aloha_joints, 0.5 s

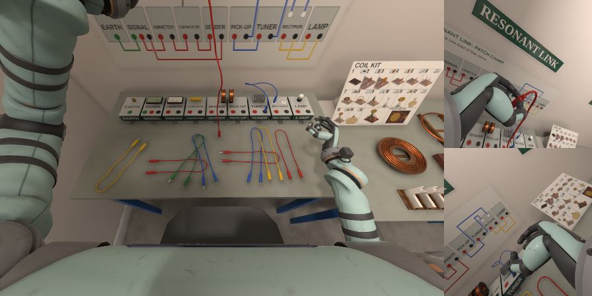R joints -15 23 5 130 16 -23 111, 431 -297 198, 77 64 -1, 64 -77 0, 11, tips 14 23 91, 14 57 91, 5 36 62. L joints 63 47 -16 127 71 -81 144, 476 57 507, 26 -95 -17, -97 -26 0, 0, tips 14 -30 90, 16 -46 91, 5 -38 53. Torso joints 286. Base. Head 0 55. Camera 105 0 578, 50 0 -86, 0 -100 0
[1.105, 0.821, -0.273, 2.218, 1.245, -1.419, 2.509, 0.00, 0.014, -0.030, 0.090, 0.016, -0.046, 0.091, 0.005, -0.038, 0.053, -0.269, 0.408, 0.084, 2.277, 0.280, -0.407, 1.932, 0.14, 0.014, 0.023, 0.091, 0.014, 0.057, 0.091, 0.005, 0.036, 0.062, 0.286, 0.000, 0.000, 0.000, 0.001, 0.962]

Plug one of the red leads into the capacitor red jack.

[1.105, 0.821, -0.273, 2.217, 1.245, -1.419, 2.510, 0.00, 0.018, -0.051, 0.076, 0.020, -0.026, 0.076, 0.005, -0.038, 0.053, -0.269, 0.408, 0.084, 2.277, 0.280, -0.407, 1.932, 0.14, 0.015, 0.023, 0.090, 0.014, 0.056, 0.091, 0.005, 0.037, 0.063, 0.286, 0.000, 0.000, 0.000, 0.000, 0.960]
